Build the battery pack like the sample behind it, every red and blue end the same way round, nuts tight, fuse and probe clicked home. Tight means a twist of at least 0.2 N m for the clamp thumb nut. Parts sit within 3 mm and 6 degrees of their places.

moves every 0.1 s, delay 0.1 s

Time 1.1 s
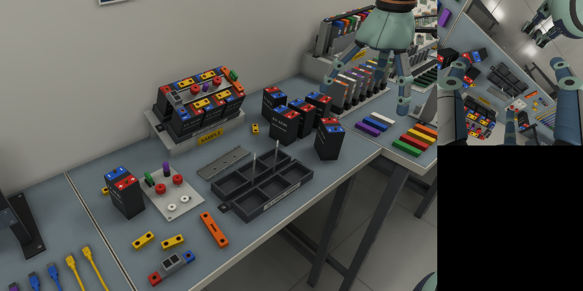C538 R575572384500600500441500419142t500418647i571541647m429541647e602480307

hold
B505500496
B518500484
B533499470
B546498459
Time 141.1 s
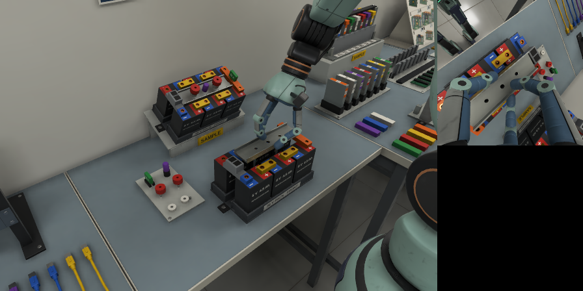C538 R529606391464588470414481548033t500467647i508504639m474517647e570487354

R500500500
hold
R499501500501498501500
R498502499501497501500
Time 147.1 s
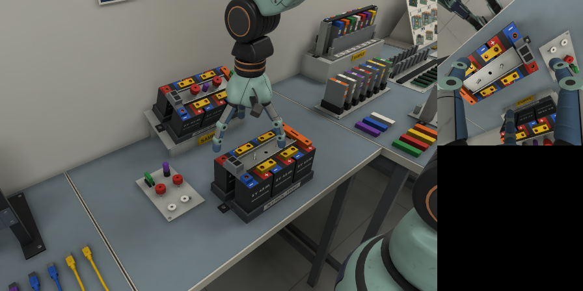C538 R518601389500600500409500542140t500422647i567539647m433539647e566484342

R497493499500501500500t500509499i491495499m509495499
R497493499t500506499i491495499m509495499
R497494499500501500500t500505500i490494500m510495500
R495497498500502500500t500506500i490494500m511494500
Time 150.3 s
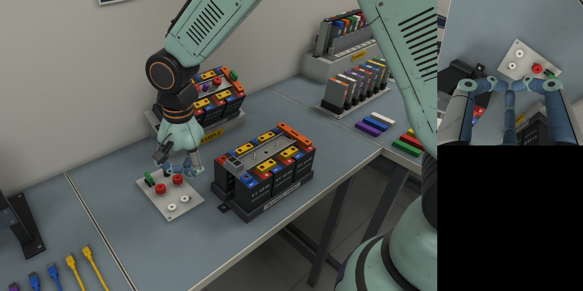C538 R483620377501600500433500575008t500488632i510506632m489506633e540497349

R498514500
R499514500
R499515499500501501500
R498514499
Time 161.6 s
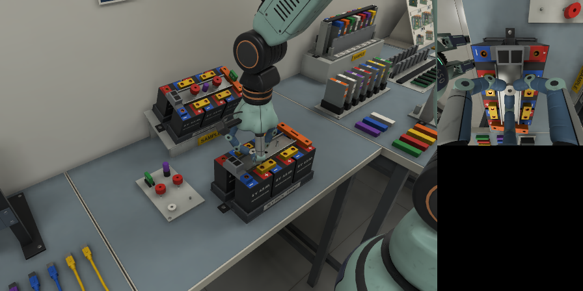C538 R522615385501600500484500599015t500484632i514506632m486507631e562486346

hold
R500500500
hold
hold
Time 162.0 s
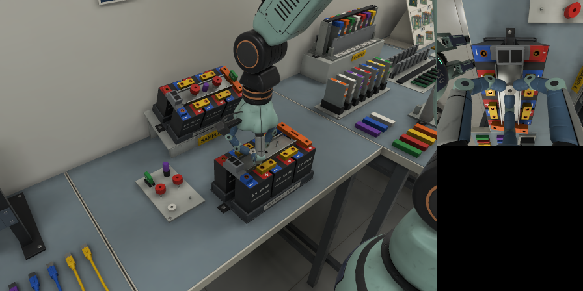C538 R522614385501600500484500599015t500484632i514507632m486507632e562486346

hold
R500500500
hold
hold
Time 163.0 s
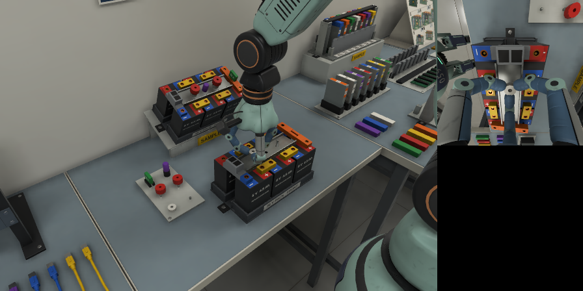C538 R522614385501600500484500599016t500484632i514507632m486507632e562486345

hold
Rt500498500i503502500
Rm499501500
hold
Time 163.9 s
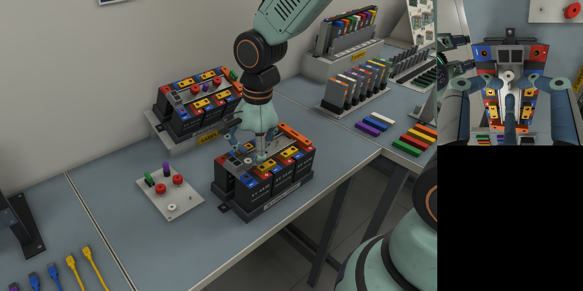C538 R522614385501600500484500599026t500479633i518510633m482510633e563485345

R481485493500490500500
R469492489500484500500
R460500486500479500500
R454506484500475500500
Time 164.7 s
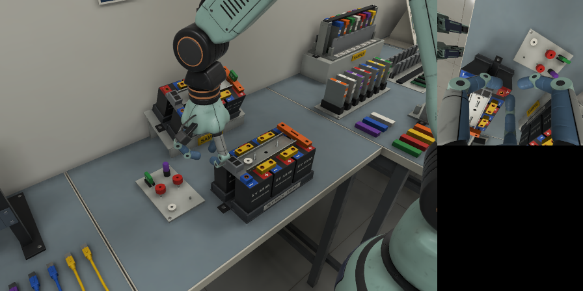C538 R494610376501600500437501578029t500478633i519511633m481511633e551490345

R460528486499478501500
R470537490499484501500
R482542494500490501500
R491539497500495501500
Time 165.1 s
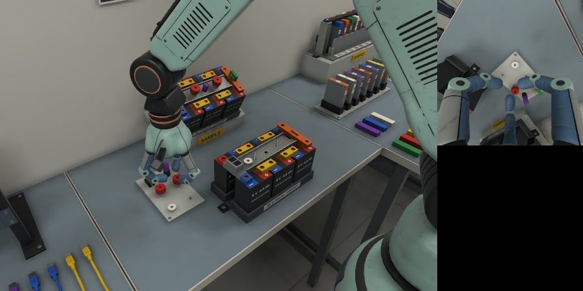C538 R477621371501600500416501554029t500478633i519511633m481511633e536499348

R497529499
R500517500
hold
hold
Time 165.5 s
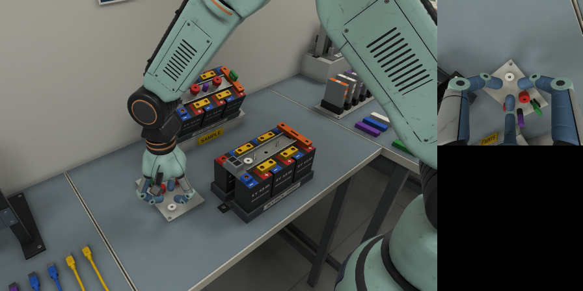C538 R474634370500600500414501551029t500478633i519511633m481511633e528506350

hold
R500506500
R500513500500499500500
R500518500
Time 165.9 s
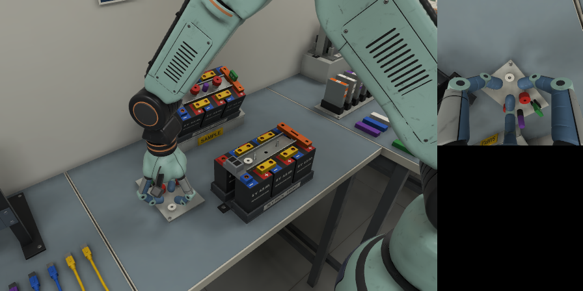C538 R474635370500600500414500551029t500478633i519511633m481511633e528506350

R500519500
R500516500
R500511500
R500506500
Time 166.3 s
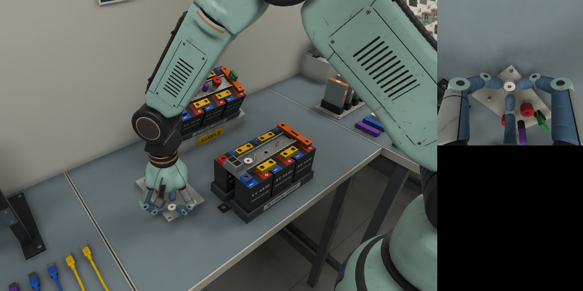C538 R474642370500600500413500550029t500478633i519511633m481511633e524510352

hold
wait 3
R500501500t500505500i496498500m504498500
hold
Rt500505500i496498500m504498500
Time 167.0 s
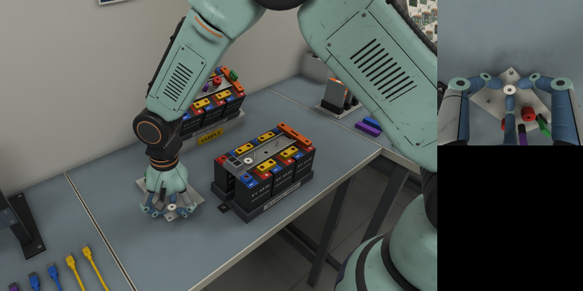C538 R474644370500600500413500550027t500479632i519511632m481511632e523511352

R500502500t500504500i496497500m504498500
R500501500i496497500m504498500
Rt500498500i496498500m501499500
Rt500500499i498499499m501499499
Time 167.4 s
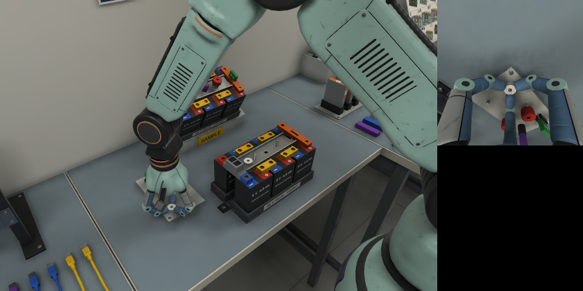C538 R474644370500600500413500550017t500484632i514508633m486509633e523511352

Rt500502498i496498497m504497497
Ri497499497m504498497
Rt500504499i497498498m504498498
hold
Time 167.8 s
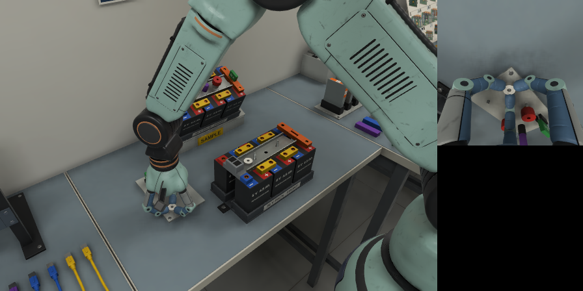C538 R474644370500600500413500550016t500483632i513507632m486508632e523511352

Rt500503499
Rm503497498
R500498500
R500490500
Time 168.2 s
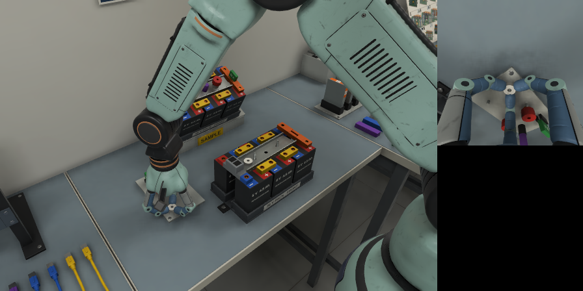C538 R474644370500600500413500550015t500484632i513508632m487508632e523511352

R501478501
R504464502
R508455504
R515452507500499500500
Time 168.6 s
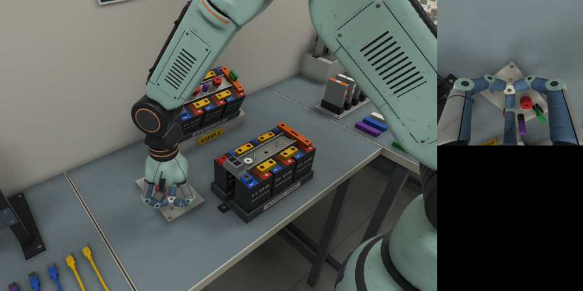C538 R475635370500600500413500550015t500484632i513508632m486508632e528506351

R522453510
R530460514500498499500
R536467518500497499500
R542476520500497499500
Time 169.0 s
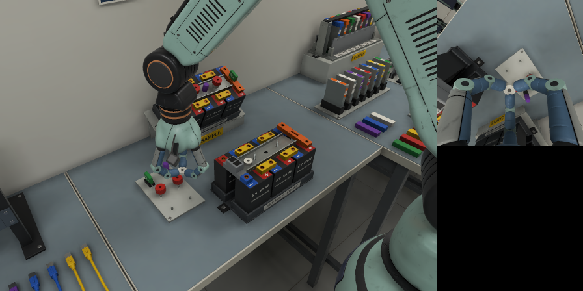C538 R484616374499600500412499548015t500484632i513508632m486508632e543494347

R545485522500497499500
R547492523500497499500
R548496523500497499500
R548497523500496499500
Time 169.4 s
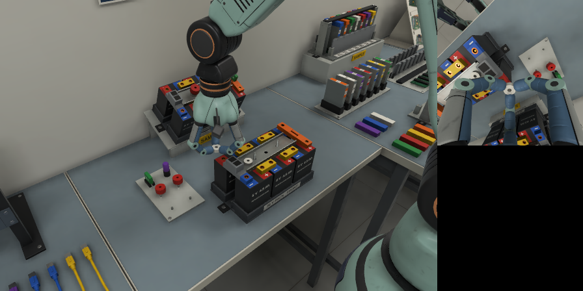C538 R503608383499600500410500544015t500484632i513508632m486508632e557487345

R549498524500496499500
R548498523501497499500
R545499522501497499500t500503498i498497498
R538503519500497499500
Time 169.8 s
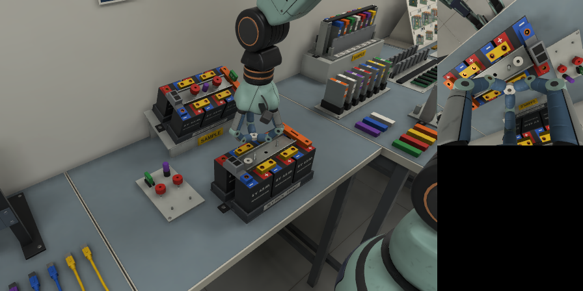C538 R525607392499600499408500539015t500484632i513508632m486508632e566484344

R529509515500498499500
R516514509
R507517503
R502512501
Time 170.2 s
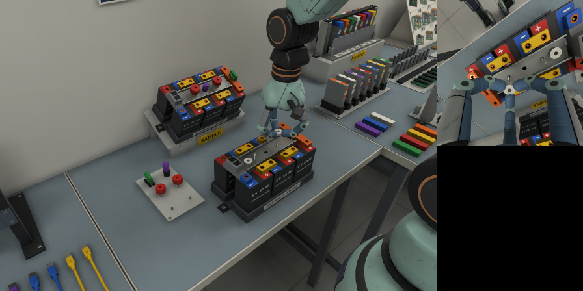C538 R538610397500600499407500537015t500484632i513507632m486508632e569484346

hold
hold
hold
hold
R499501500
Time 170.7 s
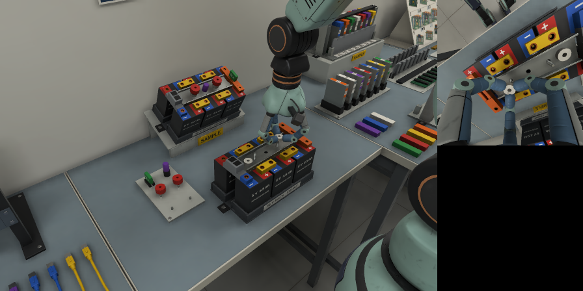C538 R538613398500600500407500537015t500484632i513507632m486508632e567485348

R499503500
R499504500
R500505500
R500505500
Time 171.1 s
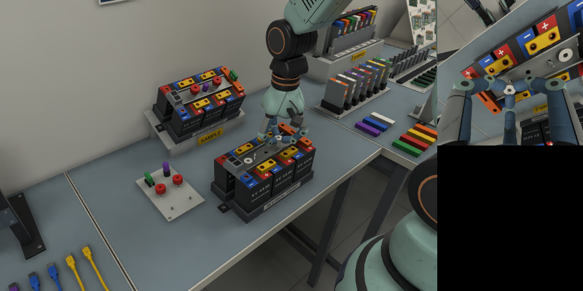C538 R538614398500600500407501537015t500484632i513507632m486508632e567485349

R500505500
R500505500
R500504500
Ri498498499m502496498
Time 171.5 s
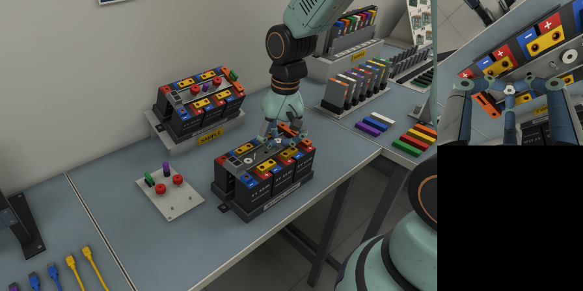C538 R538616398500600500407500537015t500484632i513507632m486508632e566486350

hold
hold
Rt500502499i499499499m502499499
Rt500501500i500500499m500501500
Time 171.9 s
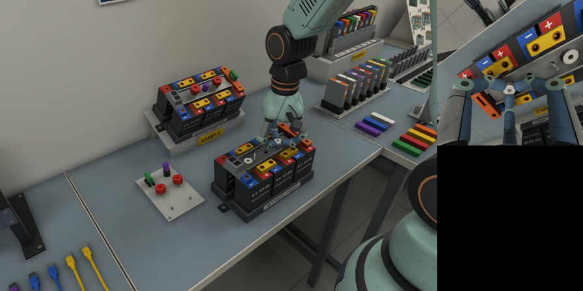C538 R538617398500600500407500537016t500484632i513507632m486507632e566486351

Rt500498500i502501500m498502500
Rt500496500i503502500m496502500
hold
Rt500497500i502501500
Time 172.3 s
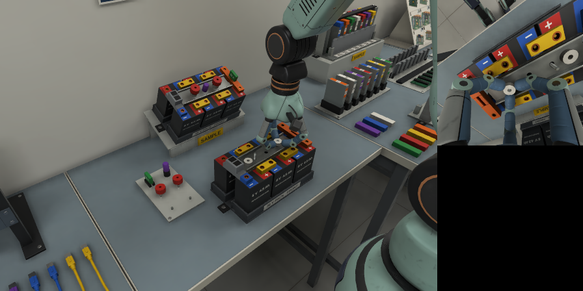C538 R538617398500600500407500537020t500482632i516509632m485508631e566486351

Rt500497501
Rt500497501m497503501
R500499500t500497501
R500497500t500496501m497504502
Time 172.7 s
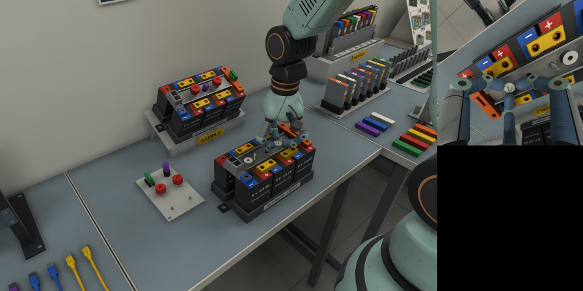C538 R538617398500600500407500537021t500481631i517509632m484507631e566486351

R500492500500499500500t500496502
R499483499m496505503
R493477499500496500500t500490502i505503500m491509503
R483476497500489500500t500494501m494505501
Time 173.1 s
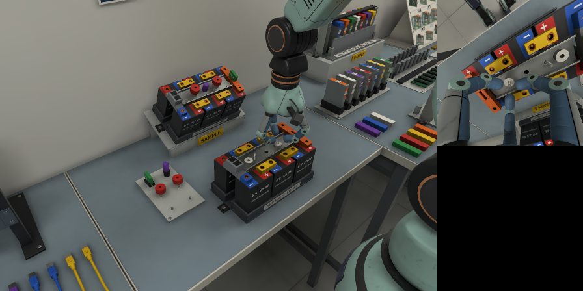C538 R537612397500600500406500535026t500478633i517509632m482511632e567485348

R471485496500481500500t500497500m497501500
R460499495500474500500t500501500
R454510494500470500500i501501501
R451513494500469500500
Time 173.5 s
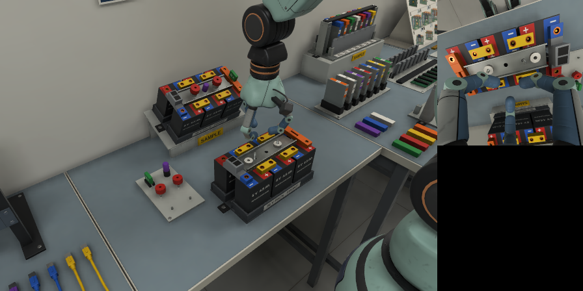C538 R524608396501600500400501505036t500474633i522512632m477513633e565485346

R450513494500468501500
R450513493500467501500
R451512493500468501500
R450512493500468501500
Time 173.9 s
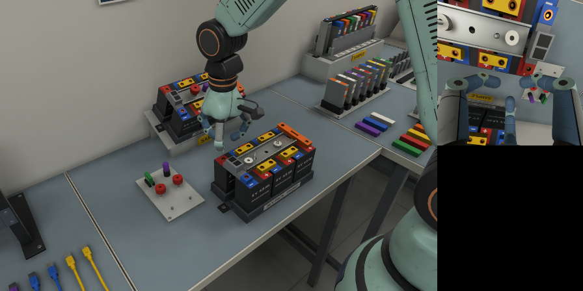C538 R502613394501600500409501458036t500474633i522513633m477513633e553491352

R452514494500469501500
R453515494500469501500
R460521495500473501500
R472531496500481501500
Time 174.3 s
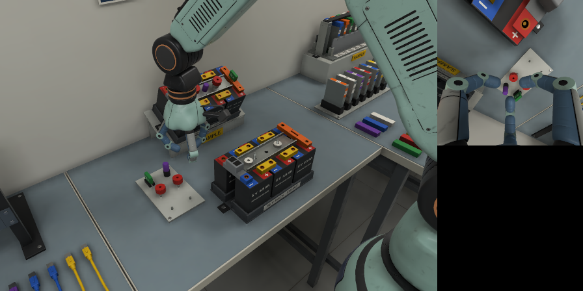C538 R481619392501600500438500421036t500474633i522513633m477513633e539500356

R484533498500490501500
R493526500500496501500
R499516500
hold
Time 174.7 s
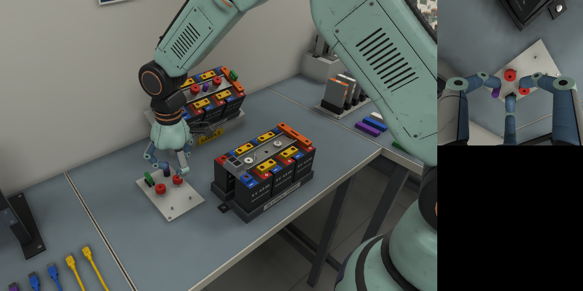C538 R475632392500600500450500413036t500474633i522513633m477513633e530509359

R501501500
hold
hold
R500506500500501500500
R501513500
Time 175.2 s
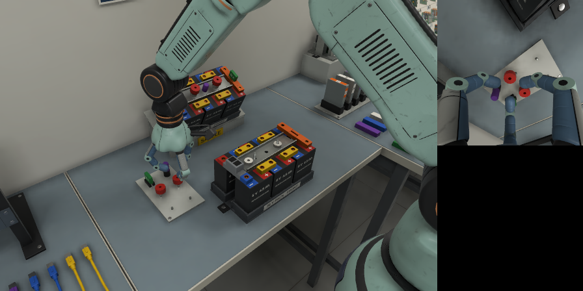C538 R475632392500600500450500414036t500474633i522513633m477513633e530509360

R501517500500501499500
R501518500t500505500i495497500m505497500
R500516500
R500512500i495497500m505497500
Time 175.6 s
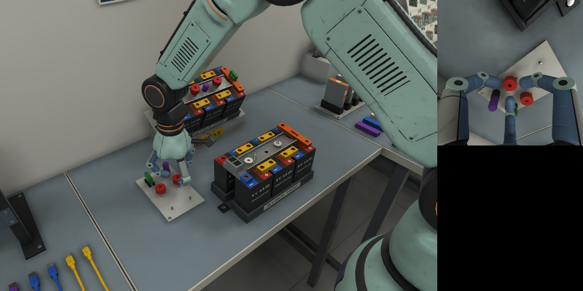C538 R476639392501600500448500414034t500475633i521512633m478513633e527513361

R500506500t500503500i495497500m505497500
Rt500503500i495497500m505497500
Rt500503500i498499500m505497500
Rt500500499i497499498m502499498
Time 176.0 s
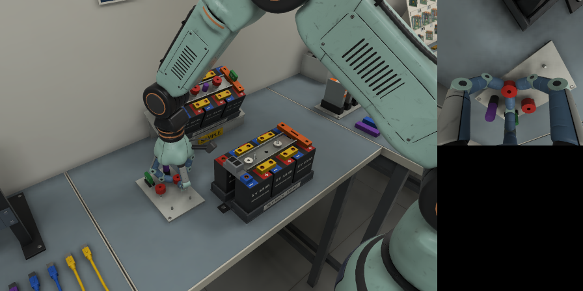C538 R476642392501600500448500414023t500480633i516509633m484509633e526515362

Rt500503497i494497495m505497495
Rt500505496i491495494m508495494
R500498500i492495495m507496496
R500489500t500503498i494496497m505497497
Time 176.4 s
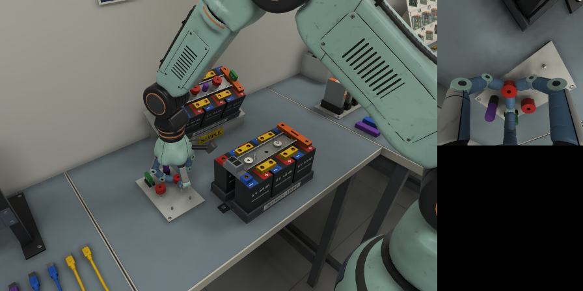C538 R476642392501600500448500414020t500480632i515509632m485509632e526515362

R501477500
R505464500500497500500
R510454499500493500500
R519453498500487500500
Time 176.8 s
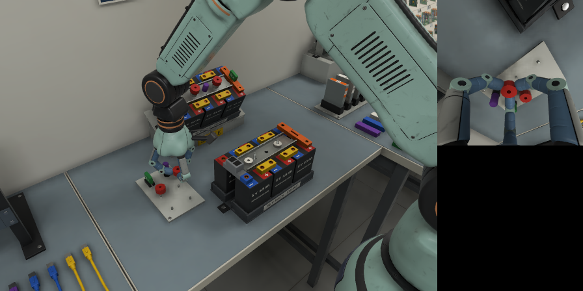C538 R477633392500600500450500413020t500480632i515508632m485508632e530509360

R529456498500481500500t500504498i494496496m506497496
R539465497500475499500t500505498i493496495m507496496
R545474496500470499500t500506497i492495494m508496495
R548480496500467499500
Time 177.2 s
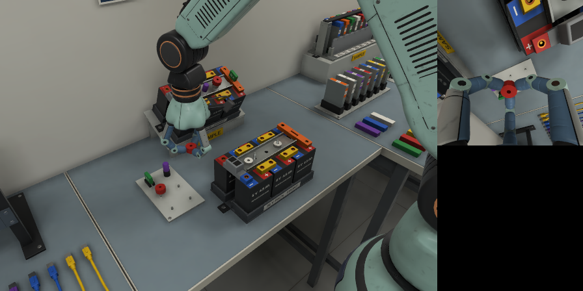C538 R488615390500600500475500403020t500480632i515508632m485508632e544496353

R550482496500467499500
R550483496499467499500
R548485497499468499500
R541496497500472499500
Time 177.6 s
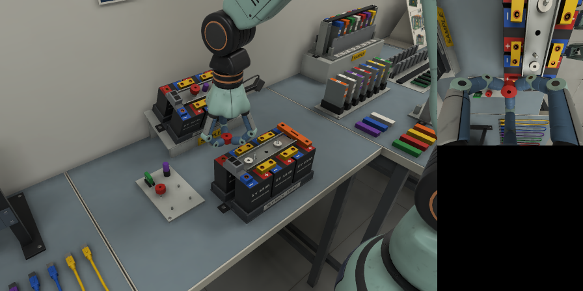C538 R509606388499600500524500403020t500480632i515508632m485508632e560486345

R531509498500478499500
R517517499500488498500
R506518500500496499500t500504498i493496495m506496496
R501512500t500503499i494497496m505497497
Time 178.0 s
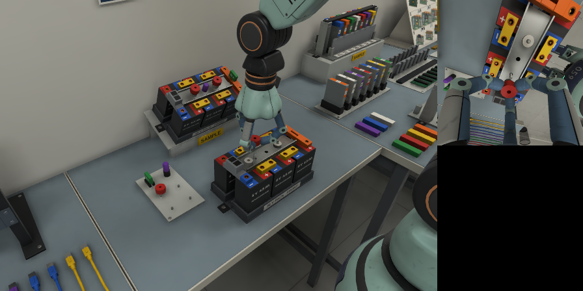C538 R523608386500600500553500415020t500480632i515508632m485508632e566484342

hold
hold
hold
R503498503500501500500
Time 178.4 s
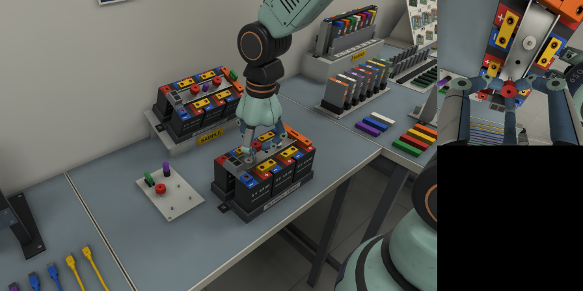C538 R523611386500600500553500416020t500480632i515508632m485508632e565485344

R507496506500504500500
R516497513500508500500
R523499519500511499500
R526500521501513499500
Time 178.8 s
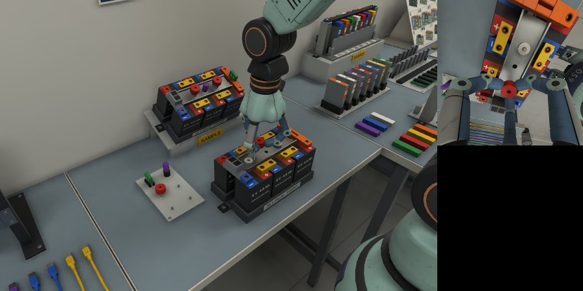C538 R527610389500600500548500412020t500480632i515508632m485508632e566484344

R525500520501513499500
R518502514501509500500t500504498i494496496m505496497
R511503509500505500500i495496496m505497497
R504502504500502499500
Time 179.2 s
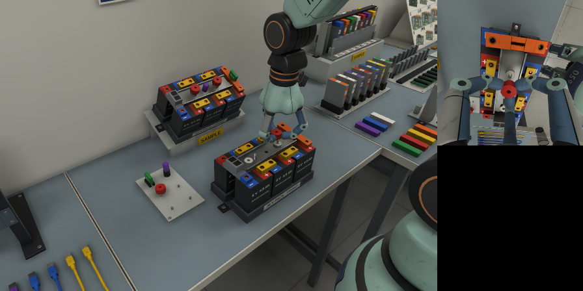C538 R537610396501600500533500405020t500480632i515508632m485508632e568484346

R501501501
hold
hold
hold
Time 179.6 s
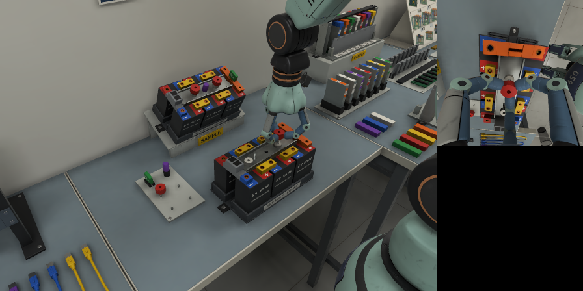C538 R538611397501600500531500405020t500480632i515508632m485508632e568484346

R500501500
R499502500
R499503500
R500504500
R500505500
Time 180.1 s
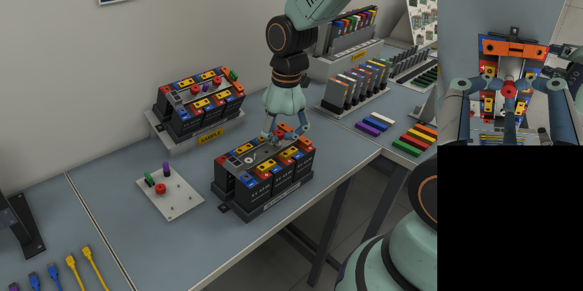C538 R538612397502600500531500405020t500480632i515508632m485508632e568485347

R500505500
R500504500
hold
hold
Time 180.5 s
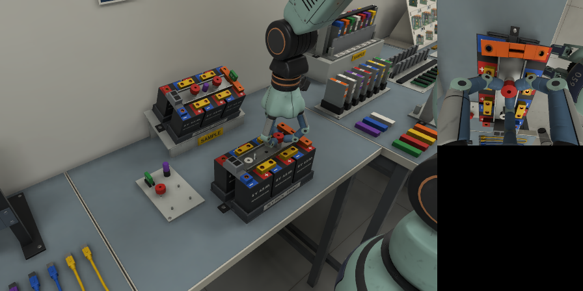C538 R538614397501600500531500405020t500480632i515508632m485508632e567485348

R500500500500524501500
R500500500501547501500
R501500500501555500500
R501500500500555500500t500504498i493495495m506495496
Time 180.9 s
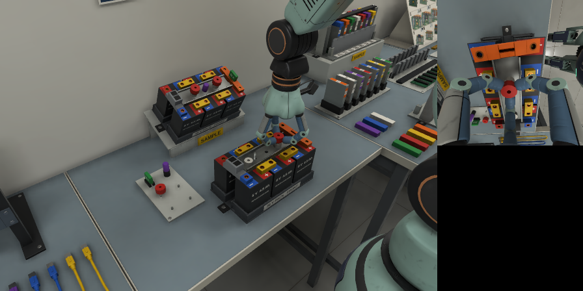C538 R538614397501600501497501400020t500480632i515508632m485509632e567485348

R501500500500556501500t500505497m507494495
R501500500500556501500i492494494
R501500500500556500500
R502500500500556500500
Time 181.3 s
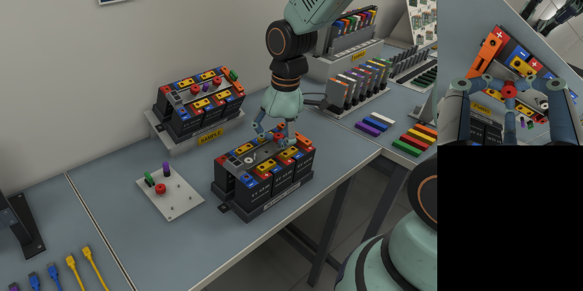C538 R538614397501600501425501434020t500481632i515508632m484509632e567485348

R502500500501556500500
R502500500501556500500
R502500499500556501500
R502500499500556501500
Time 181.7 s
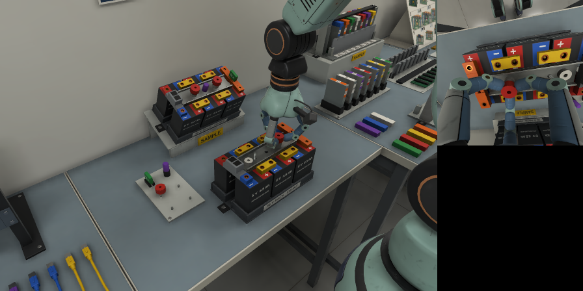C538 R538614397502600501401501511020t500481631i515508632m484509632e567485348

R502500499500556501500
R502500498501556500500
R502500498501556500500
R502500498500556501500
